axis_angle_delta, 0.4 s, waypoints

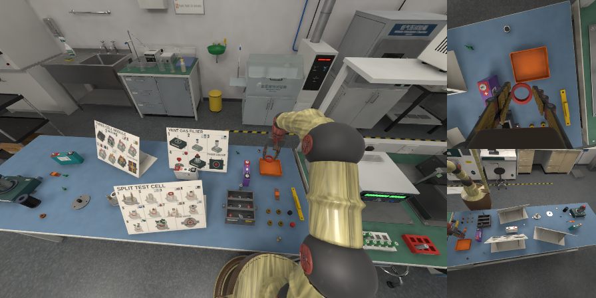R 687 59 192, 1 -1 -100, -2 -100 1, 50. Base. Camera 55 211 918, 65 15 -75, 22 -97 0

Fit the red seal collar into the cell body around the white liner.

position: -0.4 0.5 0.2; rotation: 0.42 0.90 -0.06 0.6; gripper: 3.9
base: 0.0 0.0 0.0
